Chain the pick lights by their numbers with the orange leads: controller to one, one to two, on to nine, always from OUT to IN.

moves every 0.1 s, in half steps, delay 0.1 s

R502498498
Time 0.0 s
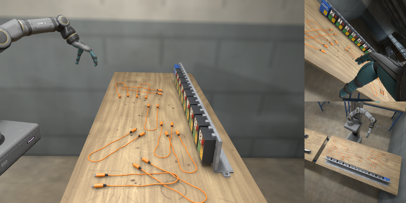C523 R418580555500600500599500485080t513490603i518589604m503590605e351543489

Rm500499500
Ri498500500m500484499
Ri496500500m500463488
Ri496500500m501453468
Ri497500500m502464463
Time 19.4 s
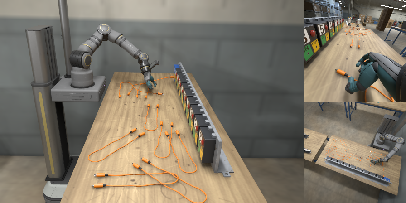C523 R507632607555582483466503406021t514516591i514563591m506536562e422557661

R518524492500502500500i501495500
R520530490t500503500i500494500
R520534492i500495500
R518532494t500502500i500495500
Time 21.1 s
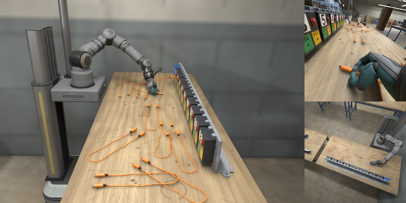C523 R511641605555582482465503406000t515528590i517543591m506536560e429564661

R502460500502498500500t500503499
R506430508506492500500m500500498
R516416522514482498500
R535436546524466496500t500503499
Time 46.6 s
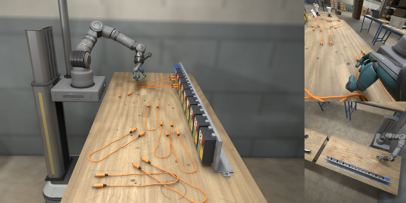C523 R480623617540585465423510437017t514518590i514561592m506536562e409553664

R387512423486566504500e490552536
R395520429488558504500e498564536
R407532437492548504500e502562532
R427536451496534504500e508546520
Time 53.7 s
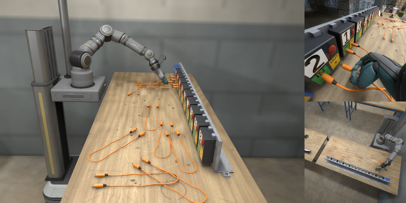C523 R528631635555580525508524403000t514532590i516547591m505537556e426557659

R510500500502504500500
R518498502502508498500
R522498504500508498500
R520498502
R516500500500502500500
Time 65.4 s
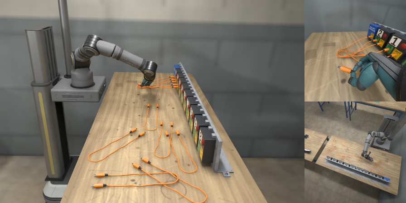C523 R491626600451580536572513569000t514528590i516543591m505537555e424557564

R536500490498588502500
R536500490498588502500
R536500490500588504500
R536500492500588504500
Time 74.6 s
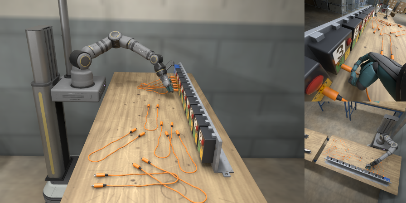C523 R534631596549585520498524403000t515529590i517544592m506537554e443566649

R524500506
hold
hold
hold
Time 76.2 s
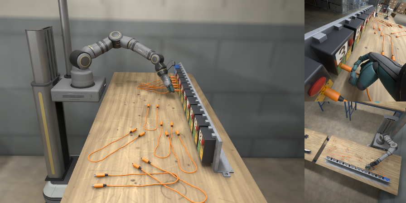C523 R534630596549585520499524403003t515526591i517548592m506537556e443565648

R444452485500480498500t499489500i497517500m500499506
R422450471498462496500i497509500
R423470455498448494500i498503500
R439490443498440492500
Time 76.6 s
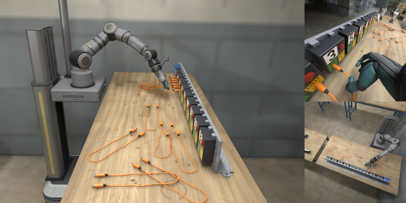C523 R523622592546584529518523404021t514516591i514564592m506536562e434547642

R457500439496436492500e464406334
R465496438496434490500e468438342
R469496438494434490500
R471498436496430488500
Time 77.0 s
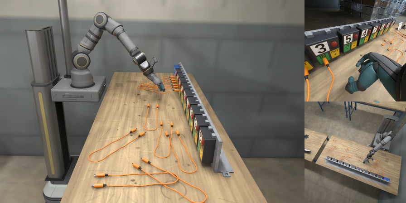C523 R515623582536582544554520418022t514516591i513564592m506536562e428534615

R467502426494420486500
R463504414496412484500
R459506407494406484500
R455512405496406486500
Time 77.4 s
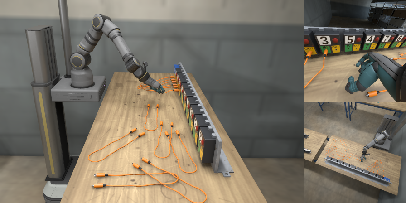C523 R509623568517582555589511455022t514515591i513564592m506536562e433539600

R453524407496416488500
R453536413500430490500
R461538428500452494500
R471534448502470496500
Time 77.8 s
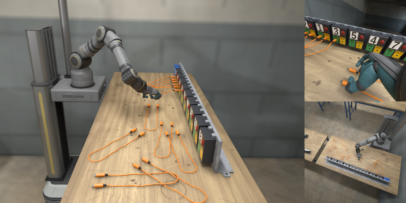C523 R500629552497582557600505498022t514515591i513564592m506536562e439553582

R484520472
hold
hold
hold
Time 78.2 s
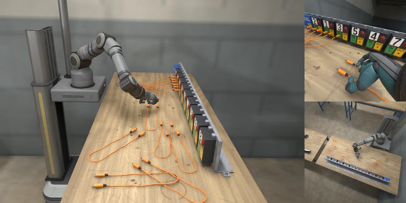C523 R498631549494582557600504504022t514515591i513564592m506536562e440557578

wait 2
R500500502t500501500i500499500
R500508506500502500500t501505500i501495500
R500516512500504500500
R502524518500508500500t500504500i500495500
R502530520500510500500i500495500
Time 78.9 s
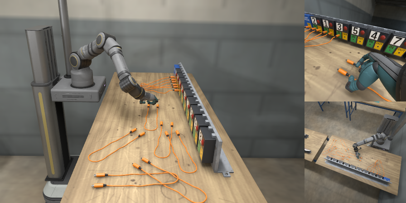C523 R498633550495582557600504503016t514519591i514560592m506536562e440557579

R500534520500510500500i501495500
R500534518500508500500t500502500i501495500
R500530512t501503500i501495500
R500524506t500504500i500495500
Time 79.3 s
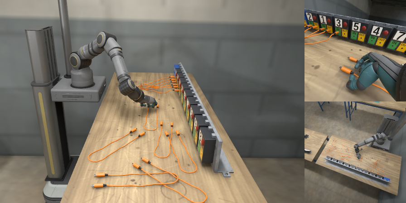C523 R498639553499582558600504497011t514522591i515554592m506536562e441557580

R500514500t500504500i500495500
Ri500495500
Rt500503499i500495500
R500504500t500503499i501495500
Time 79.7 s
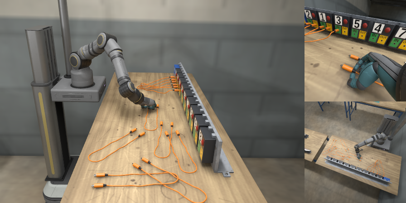C523 R498641554499582558600503497004t515526591i515548591m506536562e441557580

Rt500503500i501496500
Rt500504500i501496500
Rt500501500i500500499
Rt500503498i500497498m500500498
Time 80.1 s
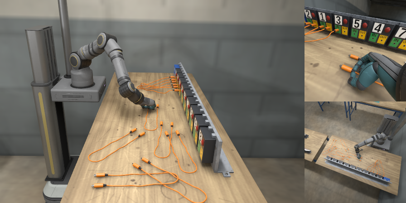C523 R498641554499582558600503497000t515528590i516544592m506536562e441558580

Rt500504498i500496498m500500497
R500498500
R500476500500502500500t500503499m500500497
R500452502500510502500
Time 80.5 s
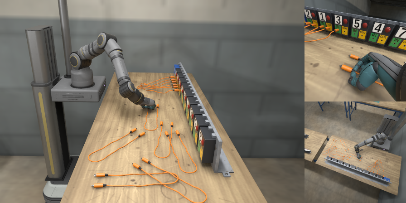C523 R498641554499582558600504497000t515529590i516544591m506536559e441557580

R508428512502532504500t500503499i500498499m500500497
R516422526504556506500m500501498
R529440542506574508500m500501499
R537466554508584510500
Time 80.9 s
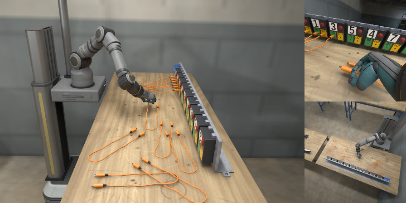C523 R501629556510581558597506475000t515529590i516544591m506537556e435544590

R543488561510588510500
R545496563510590508500
R543500565508590508500i501497499
R541502563508586510500
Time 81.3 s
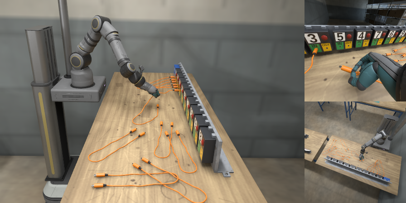C523 R509626567536579550569514429000t514529590i516544591m506537556e429535603

R537502554508572508500t501504499i501496498m500500499e490490532
R531500540504554506500e490496494
R526500528502542504500e496500484
R520500526504538506500e504504492
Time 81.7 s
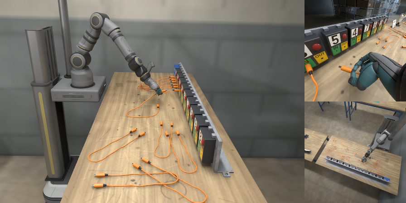C523 R516626576551579535533519408000t515529590i516544592m506537556e427534605

R526502530504538504500t500503499i500497499e518510508
R540512537504544504500m500500501
R554520539504544502500
R556526535504534502500
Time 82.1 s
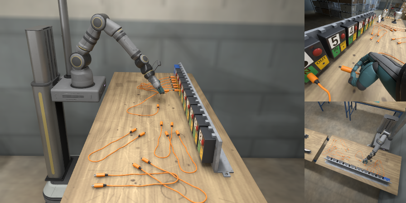C523 R521628581556580524509523403000t514529591i516544592m506537556e432537607

R546524523502522502500
R528514512502510500500
R512506504
hold
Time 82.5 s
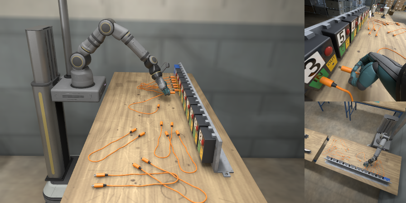C523 R529631585558580518496524403000t514529591i516544592m506537556e438542608

hold
hold
hold
hold
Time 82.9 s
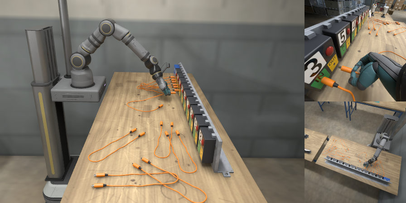C523 R529631585558579518496525403000t514529591i516544592m506537556e438542608

hold
hold
hold
hold
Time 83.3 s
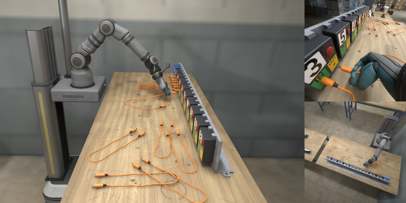C523 R529631585558579518496525403000t514529591i516544592m506537556e438542608

hold
hold
hold
hold
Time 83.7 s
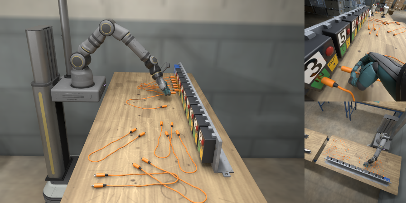C523 R529631585558579518496525403000t514529591i516544592m506537556e438542608

R512496498498504502500
R520496498498508504500
R524496498
R518498498500504502500
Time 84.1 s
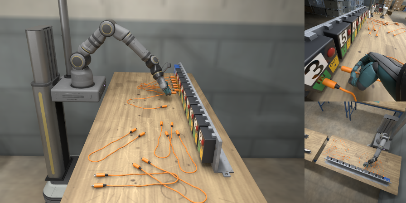C523 R531631585557580515493524403000t514529591i516544592m506537556e440544607

R514498498
R512498500500498500500
R510500500500494498500
R508500500500490496500
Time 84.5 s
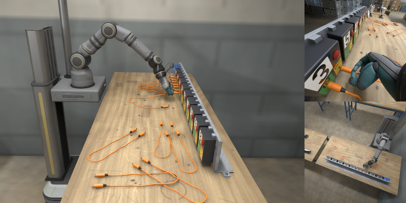C523 R533631585557581515492524403000t514529591i516544592m506537556e441545607

R512500502500490496500
R516500504
R522500506t501504499i501496498
R522500508
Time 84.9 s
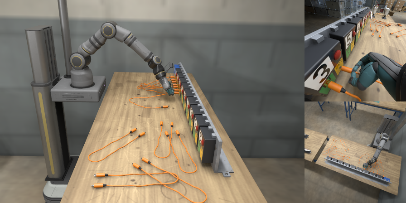C523 R534631584557580517497523403000t514529590i516544592m506537556e442545606

R522498508i501495498
Rt502504499m500500499
hold
R512500506
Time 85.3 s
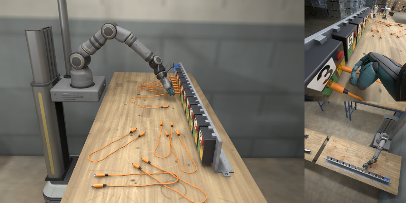C523 R536631585557580517497523403000t514529591i516545592m506537556e442546606

R506500502
R500500500
R498498500
hold
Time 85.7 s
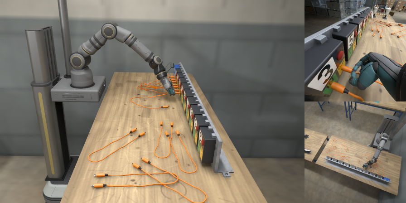C523 R535631585558580518497524403000t514529591i516544592m506537555e442545606

hold
Rt501503498i501496498
R500500500m500500501
hold
Ri500496498
hold
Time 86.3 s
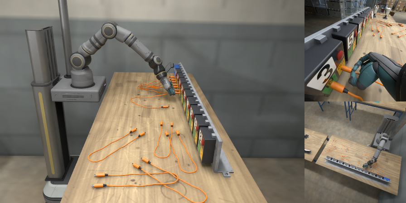C523 R535631585558580518498524403000t515529591i516544592m506537556e442545606

hold
R500498500t500502499i500499499m500500501
R496494500t499496501i499507500m500499503
R484480498t499490501i498517500m499499504
R464464498t499487500i498518499m499501503
R432444497m500501503
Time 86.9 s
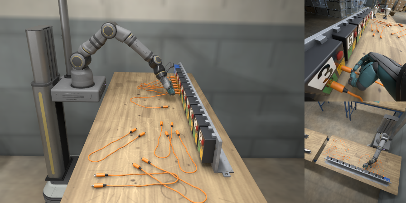C523 R534629585558580518498524403010t514523592i515554592m505536559e439543606

R402430497m500500503
R384422495
R380422496i500501500
R400436497
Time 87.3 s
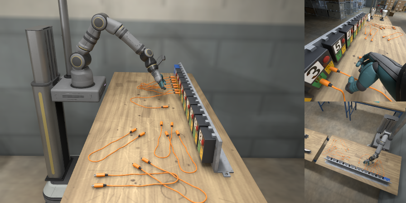C523 R517617584558579518498523403022t513515591i514563591m505537563e420530608

R426454497
R460474499
hold
hold
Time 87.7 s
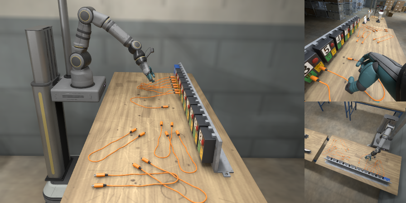C523 R505609584558579518498523403022t513515591i514564591m505536563e409526610

hold
hold
R506500498500498498500
R520498496500490496500
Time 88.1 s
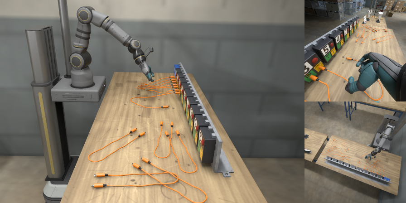C523 R505609584558580518498524403022t513515591i514564591m505536563e409526610

R540498491496478490500
R562496487494464486500
R580494485490450482500
R588494483488438478500
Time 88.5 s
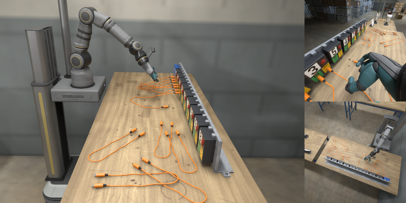C523 R514608583559576527518520404022t513515591i514564591m505536563e414528607

R588496485486428472500
R580498485486420470500
R564500487484414468500
R542504481484412468500e545542427
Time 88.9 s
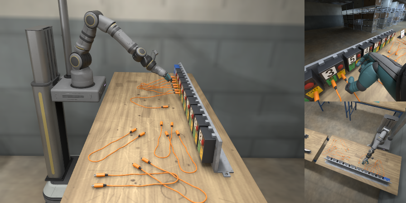C523 R529608581554570547562505422022t513515591i514564591m505536563e423533599

R514506468482410468500e539548424
R481512440482414474500e529552416
R449522411480424488500e517554420
R423532391480440504500e507548428
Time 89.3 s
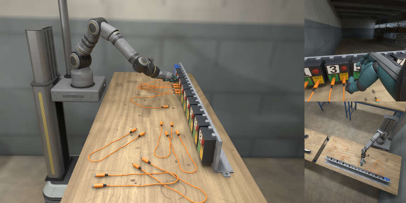C523 R527610573535570563592486464022t513515591i514564591m505536563e429542585

R411538387480456518500e501540442
R409538395482470528500e497532454
R417534411486480530500e496526464
R433526431490488526500
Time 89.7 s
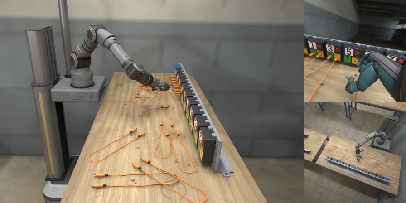C523 R511617554511580560599496486022t513515591i514564591m505536563e429548576

R455516457494492518500
R478508480
R492502494
R500500500498500500500
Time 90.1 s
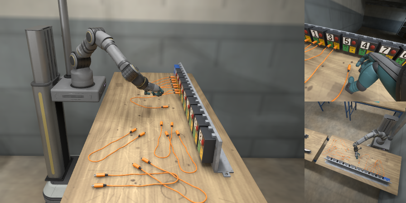C523 R504619548503582558599504490022t513515591i514564591m505536563e429550574

hold
hold
R506512500
R512528500
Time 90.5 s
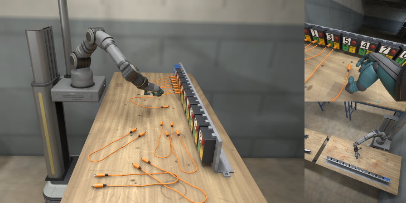C523 R505619548503582557599503490022t513515591i514564591m505536563e429550574

R520548502
R524556502
R522552502
R518540502
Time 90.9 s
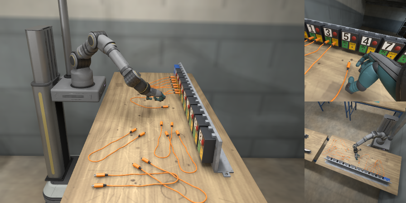C523 R508628548503582557599504490022t513515591i514564591m505536563e432555571

R510524502
hold
hold
hold
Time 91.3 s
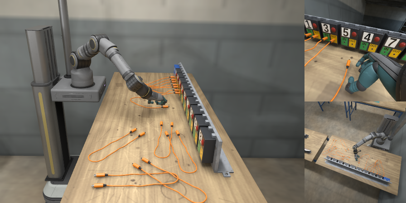C523 R509631548503582557599503490022t513515591i514564591m505536563e433557571

hold
R500488502500510500500
R500480504500522500500
R502480508500546500500
R502490512500566500500
R500498516500582500500
